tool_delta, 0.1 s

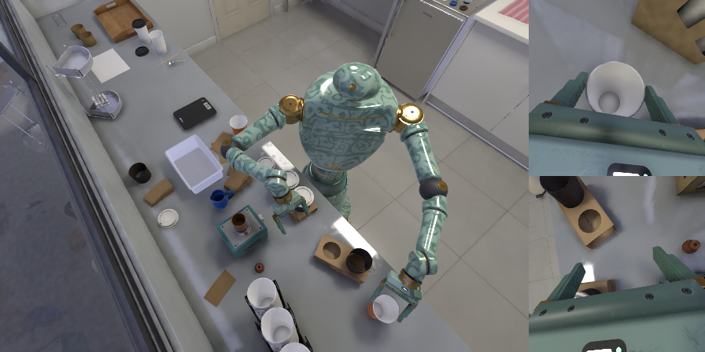R 71 1018 363, 35 82 -46, -81 2 -59, 110. L 373 1068 61, -47 64 -60, -79 0 62, 90. Base. Camera 1199, -4 87 49, 100 5 0

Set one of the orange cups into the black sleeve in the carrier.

R500500500 L500500500500500500497 B500500500
